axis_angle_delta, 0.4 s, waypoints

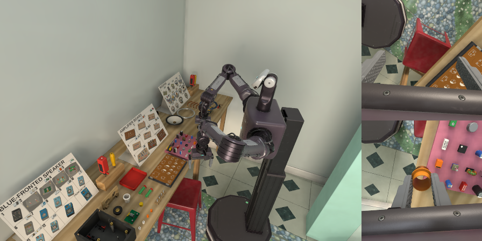R 385 -217 969, 0 0 -100, 100 4 0, 27. L 364 179 1010, 0 0 -100, 96 27 0, 110. Base. Camera 350 1115 1964, 12 -82 -57, -99 -16 3

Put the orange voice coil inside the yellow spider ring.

right position: 0.0 0.0 0.0; gripper: 1.6
left position: 0.0 0.0 0.0
base: -0.6 -11.8 0.0
